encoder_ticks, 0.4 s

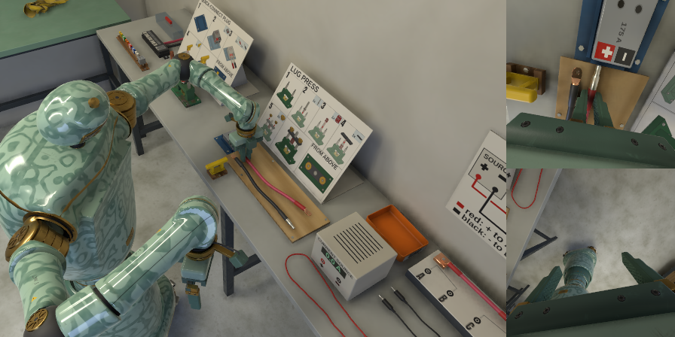R joints 137 49 -100 101 -109 128 -172, 457 -247 278, 0 0 -100, 0 -100 0, 110. L joints 92 73 -91 109 115 -99 18, 451 383 15, 1 0 -100, 76 65 0, 12. Torso joints 272. Base. Camera 606 -683 1112, -8 68 -73, 99 15 3
3602,2600,909,3201,810,3506,89,110,3093,2876,1017,3289,3358,923,2250,12,272,0,0,2048

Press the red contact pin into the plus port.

3602,2600,909,3202,810,3506,89,110,3094,2879,1018,3289,3360,921,2246,0,272,0,0,2048
